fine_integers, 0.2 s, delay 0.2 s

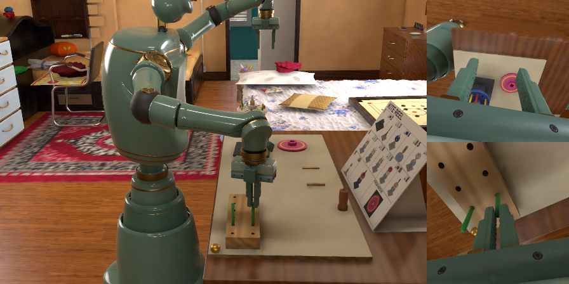R 398 -610 120, -1 -1 -100, 96 -26 -1, 7. L 462 344 374, 1 0 -100, 99 -11 1, 52. Base. Camera 382 -1775 730, -7 93 -35, 100 6 -3
39825,-60964,11969,-24958,-19062,174,654,46230,34420,37440,23410,20859,28,5159,0,0,0

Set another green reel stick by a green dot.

40029,-58015,17109,-24441,-19722,115,0,46227,34450,37445,23408,20857,27,5159,2,1,0
